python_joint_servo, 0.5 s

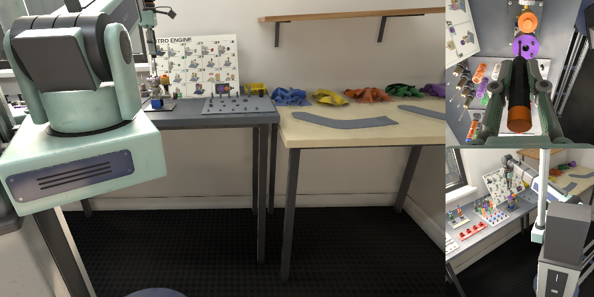R joints -65 107 77 77 0 -107 -91, 302 532 1083, 0 0 -100, -41 -91 0, 17. Torso joints 642. Base. Camera 68 -543 1161, 39 81 -44, 89 -45 -5
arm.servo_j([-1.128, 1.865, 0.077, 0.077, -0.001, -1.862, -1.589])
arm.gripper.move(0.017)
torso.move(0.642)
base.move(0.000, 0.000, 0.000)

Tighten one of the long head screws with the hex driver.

arm.servo_j([-1.129, 1.861, 0.077, 0.077, -0.003, -1.858, -1.091])
arm.gripper.move(0.000)
